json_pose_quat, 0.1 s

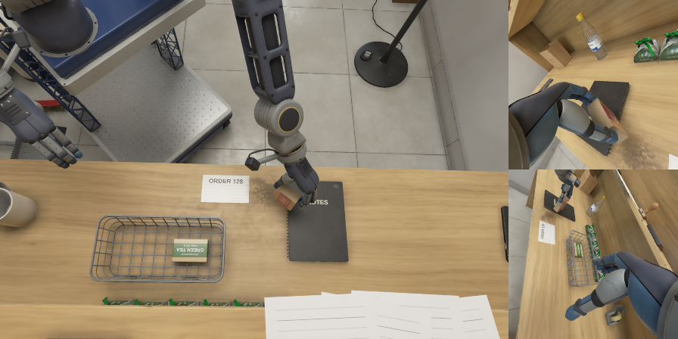R 492 -288 1025, 0 0 -100, 100 0 0, 81, tips 13 -10 103, 18 89 104, 3 90 105, -11 90 102. L 859 -8 869, 5 -26 -97, -99 -17 0, 50, tips 13 2 105, 20 -61 105, 5 -61 105, -9 -36 47. Camera 903 -210 1571, -20 25 -95, 70 72 4
{"right": {"position": [0.492, -0.288, 1.025], "rotation": [0.001, -0.707, -0.707, 0.001], "gripper": 0.081, "thumb": [0.013, -0.010, 0.103], "index": [0.018, 0.089, 0.104], "middle": [0.003, 0.090, 0.105], "ring": [-0.011, 0.090, 0.102]}, "left": {"position": [0.859, -0.008, 0.869], "rotation": [0.083, 0.757, -0.641, 0.101], "gripper": 0.050, "thumb": [0.013, 0.002, 0.105], "index": [0.020, -0.061, 0.105], "middle": [0.005, -0.061, 0.105], "ring": [-0.009, -0.036, 0.047]}}

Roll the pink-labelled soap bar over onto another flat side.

{"right": {"rotation": [0.000, -0.707, -0.707, 0.000]}, "left": {"position": [0.848, -0.012, 0.865], "rotation": [0.091, 0.704, -0.698, 0.094], "gripper": 0.035, "thumb": [0.014, -0.027, 0.105], "index": [0.018, -0.043, 0.100], "middle": [0.005, -0.045, 0.099]}}
